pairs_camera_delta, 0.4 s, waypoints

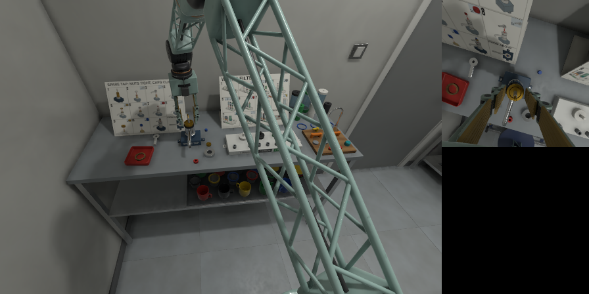R -168 -141 1003, 0 72 69, 97 -18 19, 57. Camera 737, 0 -72 -69

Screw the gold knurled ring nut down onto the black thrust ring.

position x=-1 y=+0 z=-1 rotation rx=+0.0 ry=-27.2 rz=-26.2
